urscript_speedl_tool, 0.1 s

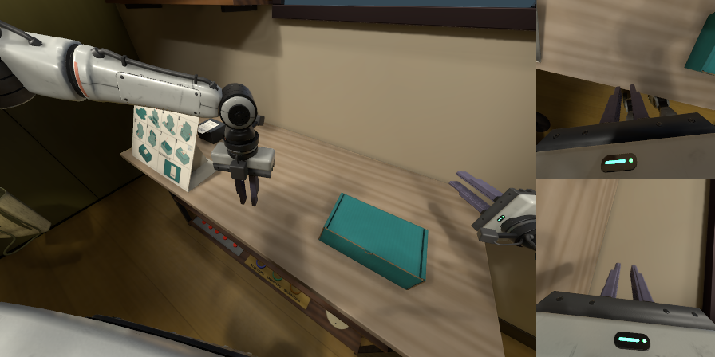R 569 378 372, 7 16 99, 1 -99 15, 24. L -53 389 307, 0 100 0, 98 0 -21, 20. Base. Head 12 45. Camera 542, 0 71 71, 100 0 0

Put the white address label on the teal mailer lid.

speedl(in_tool([0.005, 0.001, 0.000, 0.00, 0.00, 0.00]), a=5) # right
rq_move(207) # right
speedl(in_tool([0.000, 0.000, 0.000, -0.01, -0.04, -0.04]), a=5) # left
rq_move(215) # left
set_base([0.001, 0.000, 0.62])
set_head([0.00, 0.00])
